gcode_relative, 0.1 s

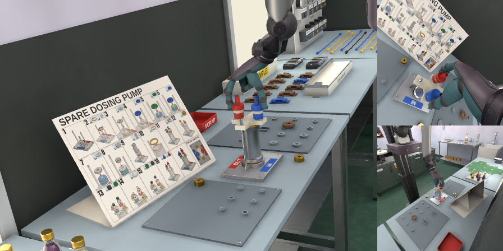R 487 3 992, -2 -1 -100, 100 -4 -2, 85, tips 15 -4 125, 24 96 126, 7 97 125, -10 43 56, -22 42 51. Base. Camera -12 1119 1369, 50 -80 -32, -86 -49 -13

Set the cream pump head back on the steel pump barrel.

G91 G1 X0.0 Y0.0 Z0.0 A0.0 B0.0 C0.0 S69.7
M100 (middle) -1.3 0.1 0.7
